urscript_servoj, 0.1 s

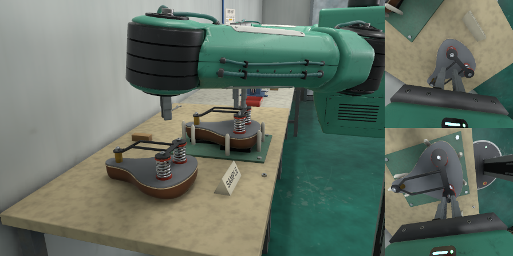R joints 93 21 -86 127 -84 93 -163, 368 -16 163, 0 -1 -100, -100 0 0, 12. L joints 99 53 -91 118 -82 93 -76, 501 229 186, 0 0 -100, -63 78 0, 17. Torso joints 592. Base. Camera 118 969 414, 37 -88 -31, -93 -38 -3
servoj([1.6290, 0.3684, -1.4976, 2.2214, -1.4697, 1.6187, -2.8529]) # right
rq_move(227) # right
servoj([1.7356, 0.9202, -1.5874, 2.0595, -1.4333, 1.6209, -1.3204]) # left
rq_move(215) # left
set_torso([0.592])
set_base([0.000, 0.000, 0.0000])

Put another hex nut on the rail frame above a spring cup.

servoj([1.6243, 0.3705, -1.5017, 2.2259, -1.4831, 1.6135, -2.8515]) # right
rq_move(255) # right
set_base([0.000, 0.000, 0.0002])
